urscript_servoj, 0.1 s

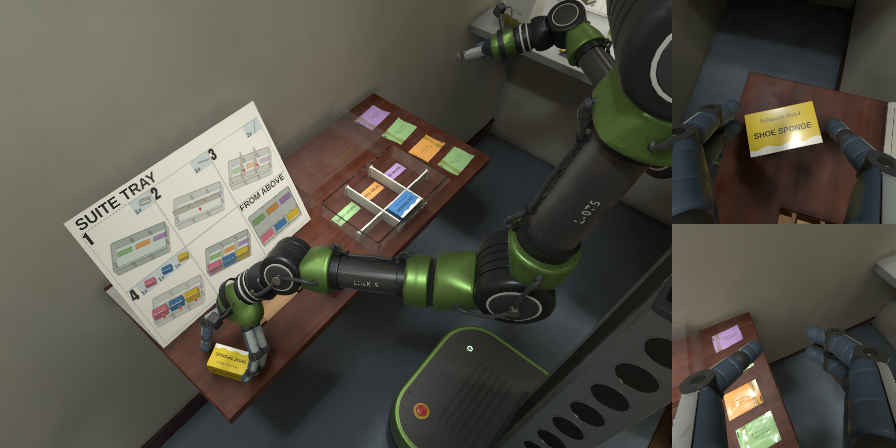R joints 30 -15 116 52 -69 55, 509 -353 221, 72 -26 -64, -34 -94 0, 44, tips 0 -31 145, 12 30 147, -12 30 147. L joints 28 -2 81 -24 -36 162, 427 521 42, -16 55 -82, 98 17 -8, 87, tips 0 53 146, 12 -51 146, -12 -52 147. Torso joints 817. Base. Camera 56 664 895, 40 -47 -79, -74 -67 2
servoj([0.5286, -0.2691, 2.0306, 0.9149, -1.2021, 0.9611]) # right
rq_move(167) # right
set_thumb([0.000, -0.031, 0.145]) # right
set_index([0.012, 0.030, 0.147]) # right
set_middle([-0.012, 0.030, 0.147]) # right
servoj([0.4852, -0.0353, 1.4160, -0.4134, -0.6242, 2.8237]) # left
rq_move(79) # left
set_thumb([0.000, 0.053, 0.146]) # left
set_index([0.012, -0.051, 0.146]) # left
set_middle([-0.012, -0.052, 0.147]) # left
set_torso([0.817])
set_base([0.000, 0.000, 0.0000])

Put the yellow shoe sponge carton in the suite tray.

set_middle([-0.012, 0.029, 0.147]) # right
servoj([0.4848, -0.0357, 1.4138, -0.4144, -0.6215, 2.8258]) # left
rq_move(88) # left
set_thumb([0.000, 0.049, 0.146]) # left
set_index([0.012, -0.046, 0.146]) # left
set_middle([-0.012, -0.048, 0.147]) # left
set_base([0.000, 0.000, -0.0001])
